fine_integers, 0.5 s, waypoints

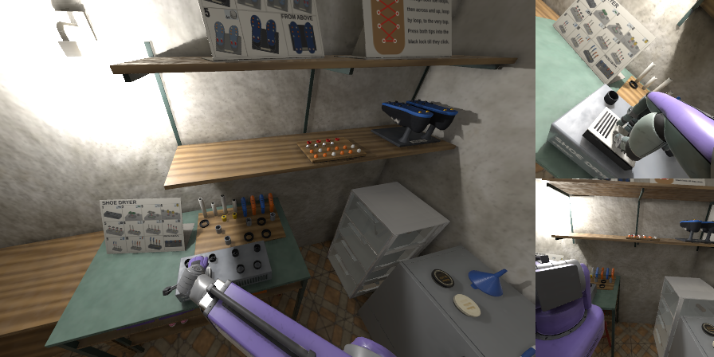R 400 486 129, 5 5 -100, 94 34 6, 9, tips 15 36 122, 24 60 122, 6 59 122, -8 28 64, -17 31 56. Base. Camera 42 175 922, 80 2 -60, 3 -100 0
39970,48605,12896,17931,25654,1021,865,1533,3608,12166,2410,6049,12249,567,5897,12225,-772,2848,6394,-1691,3130,5595,0,0,0

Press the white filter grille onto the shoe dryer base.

39855,48471,12334,17935,25684,989,0,1762,5724,11213,2268,5203,12030,527,4783,11726,-785,2855,6261,-1649,3136,5663,5,1,2
